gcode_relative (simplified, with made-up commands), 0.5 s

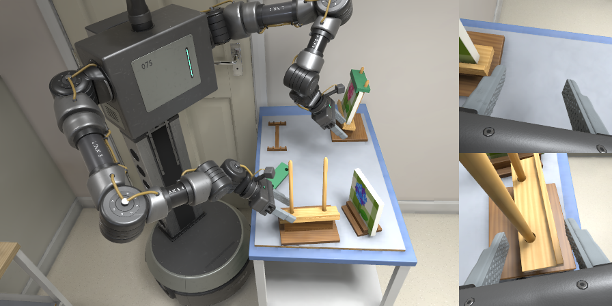R 563 28 100, 63 46 -62, 70 -68 21, 66. L 497 400 139, 47 45 -76, 59 -80 -11, 66. Camera 954 -467 894, -59 46 -66, 69 71 -11

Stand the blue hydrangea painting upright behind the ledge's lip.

T1 G91 G1 X-62.0 Y-37.0 Z47.1
